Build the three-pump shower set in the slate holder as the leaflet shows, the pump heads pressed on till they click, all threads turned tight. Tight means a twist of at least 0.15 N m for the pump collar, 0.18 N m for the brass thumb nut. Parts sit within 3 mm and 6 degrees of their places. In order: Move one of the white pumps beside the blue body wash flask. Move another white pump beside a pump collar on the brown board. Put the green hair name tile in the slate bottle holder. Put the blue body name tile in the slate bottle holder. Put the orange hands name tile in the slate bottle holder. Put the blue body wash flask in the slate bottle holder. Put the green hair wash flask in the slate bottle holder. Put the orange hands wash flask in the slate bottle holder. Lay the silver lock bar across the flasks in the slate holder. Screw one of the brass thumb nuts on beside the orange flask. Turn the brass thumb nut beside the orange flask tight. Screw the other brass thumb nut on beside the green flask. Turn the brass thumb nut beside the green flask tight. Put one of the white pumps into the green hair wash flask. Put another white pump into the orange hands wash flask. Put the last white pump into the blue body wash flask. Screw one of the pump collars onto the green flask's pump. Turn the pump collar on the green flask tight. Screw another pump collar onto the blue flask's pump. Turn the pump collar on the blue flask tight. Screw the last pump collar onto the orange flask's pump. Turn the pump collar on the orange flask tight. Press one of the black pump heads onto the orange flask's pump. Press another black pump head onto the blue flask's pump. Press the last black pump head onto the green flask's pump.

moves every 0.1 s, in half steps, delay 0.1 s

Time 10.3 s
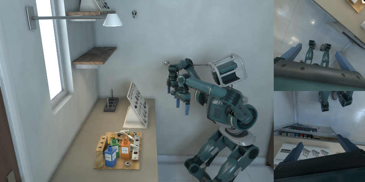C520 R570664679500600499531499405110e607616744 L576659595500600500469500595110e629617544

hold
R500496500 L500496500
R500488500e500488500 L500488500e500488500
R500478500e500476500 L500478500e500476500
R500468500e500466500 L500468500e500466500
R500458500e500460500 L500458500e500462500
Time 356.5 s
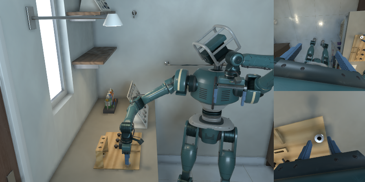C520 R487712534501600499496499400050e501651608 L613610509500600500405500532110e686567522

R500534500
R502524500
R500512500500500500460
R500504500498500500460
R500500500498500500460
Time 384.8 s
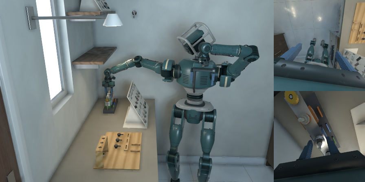C520 R432690755500600499594500467045e502610748 L600610586500600500405500532110e673567599

R500464498e511486507
R500450492500498502500e512478509
R499444469499492504500e514472510
R499448444501484506500
R499468411502474509500
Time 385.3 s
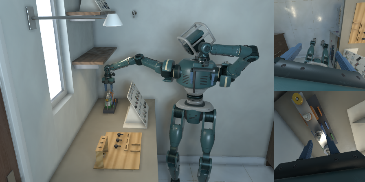C520 R432680752498600499595501470045e505605750 L600610586500600500405500532110e673567599

R502492389503468511500
R507512378505466514500e498482493
R508524374505466514500e490496489
R508528372505466514500
R509528370505464514500
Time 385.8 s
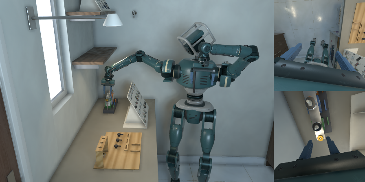C520 R433678724488599501599512498045e506599749 L600610586500600500405500532110e673567599

R511528371507464512500
R510528373509464513500e459518457
R506532374509466513500e454530450
R500536379509468513500e450540441
R491546391510470511500
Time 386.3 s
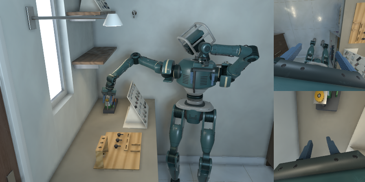C520 R435686689475597503592523531045e495602738 L600610586500600500405500532110e673567599

R481552407510474511500
R481548434506482508500
R485532459503488505500
R490516483501494502500
hold
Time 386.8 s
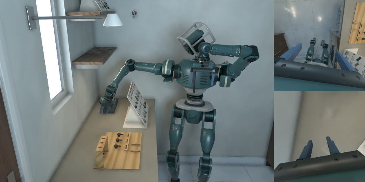C520 R432697667467594504582526551045e486613722 L600610586500600500405500532110e673567599

hold
hold
B502501500
B507506500
B515512500
B522518500
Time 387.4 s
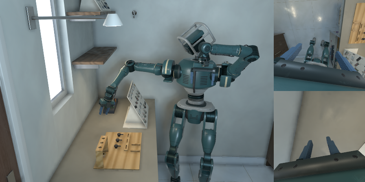C520 R432698666467594504581527552045e486613720 L601609585501600500405501532110e673567598

B529523500
B535527500
B539531501
B542534501
B544536500
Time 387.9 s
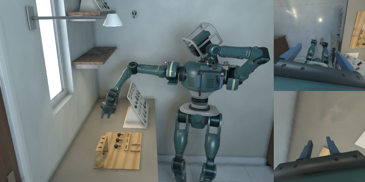C520 R439698646467594504581527552045e493613701 L608610566501600500405501532110e680567578

B545536500
B544535500
B542533501
B538530501
B533526500
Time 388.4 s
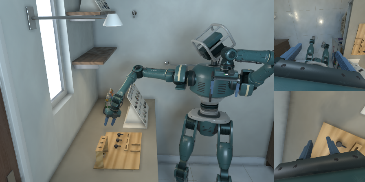C520 R450698617467594504581527552045e503614672 L619610537500600500405500532110e691567550

B527522500
B520516500
B513510500
R500500502 B506504500
hold
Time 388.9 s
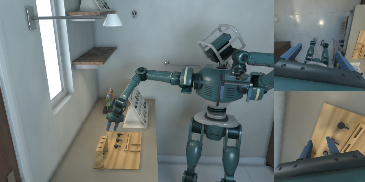C520 R456698601467594504581527552045e509614656 L625610520500600500405500532110e697567534

hold
hold
hold
R519500496501496502500
R541500493505490505500
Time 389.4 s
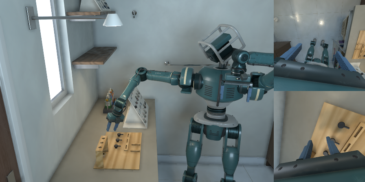C520 R456698601467594504581527552045e509613656 L625610521500600500405500532110e697567534

R575498487510480511500
R598498479513474514500
R598498462515470514500
R580498441517468514500
R550500413519468513500
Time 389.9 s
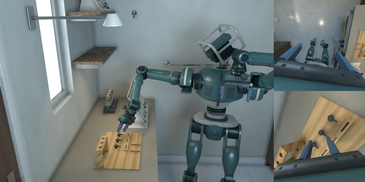C520 R475697595457590505567528569045e510612657 L625610521500600500405500532110e697567534

R521502390519468513500
R498504380522468512500
R482508387522470512500
R452518410522472510500e499544411
R424532440522472510500e504532433
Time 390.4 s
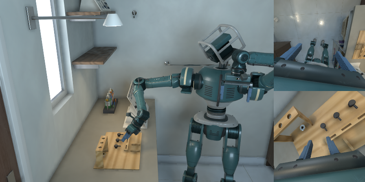C520 R480698568445583507540519590045e506629635 L625610520500600500405500532110e697567534

R402540462520472509500e507528448
R399546475519476507500
R417536486516482504500
R444522493510486502500
R470510497503492503500
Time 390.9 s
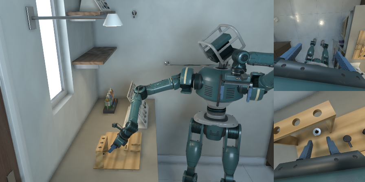C520 R458708557438578510518503598045e507637619 L625610520500600500405500532110e697567534

R487502501501498502500
hold
hold
hold
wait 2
R500502502
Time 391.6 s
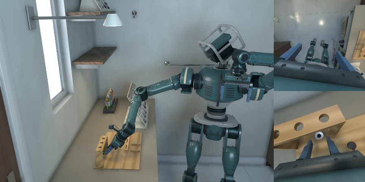C520 R454709556437577509515501599045e508637618 L625610521500600500405500532110e697567534

hold
hold
hold
R494506501
R489512502
R483522502
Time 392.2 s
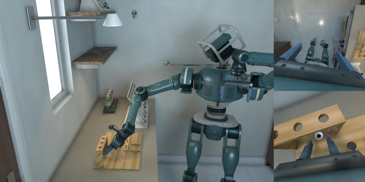C520 R453710557437577509515501599045e508638617 L625610521500600500405500532110e697567534

R477530503
R475532502
R479526503
R485516503
R492510500498500500460
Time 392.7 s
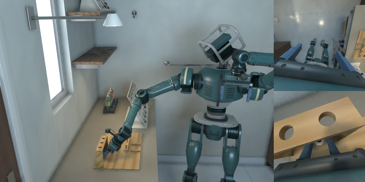C520 R448717557437577509515501599045e510641614 L625610521500600500405500532110e697567534

R498504500498500500460
R498502501500500500460
hold
R500500500
R502496500
